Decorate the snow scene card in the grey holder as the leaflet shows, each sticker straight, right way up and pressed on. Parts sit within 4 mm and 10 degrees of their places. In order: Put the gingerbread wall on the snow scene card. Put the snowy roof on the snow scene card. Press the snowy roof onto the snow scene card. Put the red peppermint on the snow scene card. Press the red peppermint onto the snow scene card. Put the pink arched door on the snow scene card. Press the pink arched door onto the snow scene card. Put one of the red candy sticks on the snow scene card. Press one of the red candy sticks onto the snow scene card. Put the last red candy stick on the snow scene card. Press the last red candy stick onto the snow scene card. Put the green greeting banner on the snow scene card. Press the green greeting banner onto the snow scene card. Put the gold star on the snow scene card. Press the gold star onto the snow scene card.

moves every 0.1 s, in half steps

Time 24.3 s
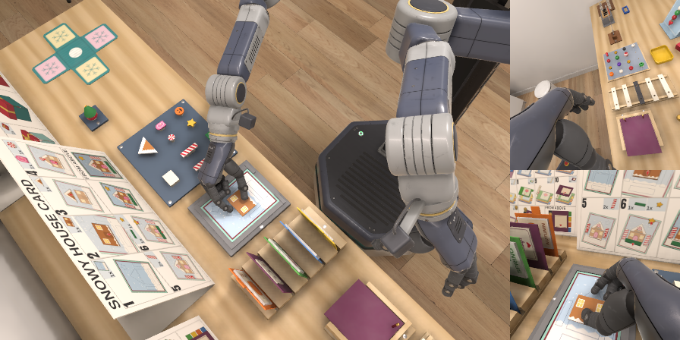C565 R482722341543576452425501434014t516527624i515568626m506544574r490540566l478539559e498680459 L552661290479598494416484551096t515512623i521394624m504394625r487393622l472396602e561635377

R504484500
R502476501
R490474509t501501500
R475478518
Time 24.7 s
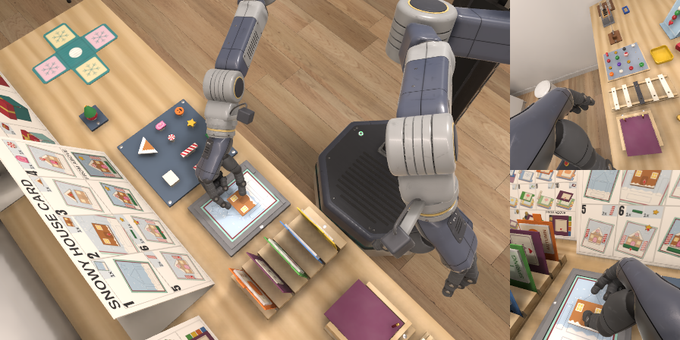C565 R480718342543576452425501434015t514525624i515568626m506544574r490540566l478539559e498679460 L552661289479598494416484551096t515512623i521394624m504394625r487393622l472396602e561635377

R468488521
R470494520t501500500
R484498513t501500500
hold
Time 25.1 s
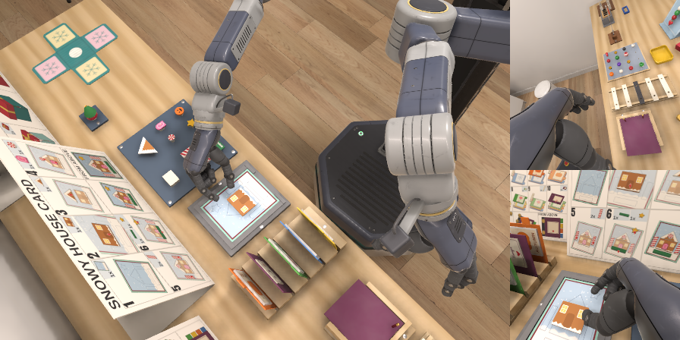C565 R474717345543576452425501434015t515526624i515568626m506544574r490540566l478539559e498678462 L552661290479598494416484551096t515512623i521394624m504394625r487393622l472396602e561635377

hold
hold
Rt500499500i499502500
Rt500491502i499511502
Rt500478502i499524501
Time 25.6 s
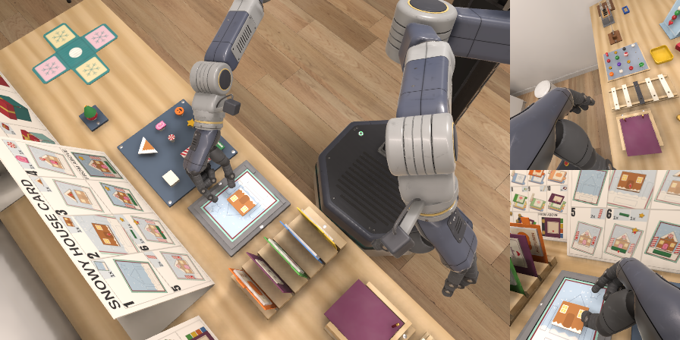C565 R474717345543576452425501434018t515524625i515571626m506544574r490540566l478539559e498678462 L552661289479598494416484551096t515512623i521394624m504394625r487393622l472396602e561635377

Rt500469500i500532499
Rt500471497i501526496
hold
hold
